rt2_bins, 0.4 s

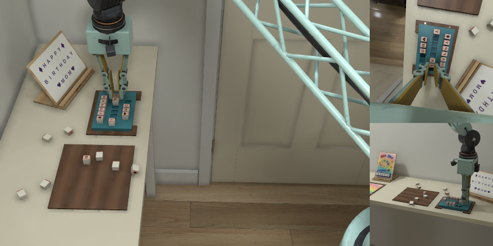R 626 -724 44, 0 0 -100, 100 0 0, 17. Base. Camera 406 424 1035, 1 -71 -70, -100 -2 1

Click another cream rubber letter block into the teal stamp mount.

0 128 128 119 128 128 128 242 128 128 128
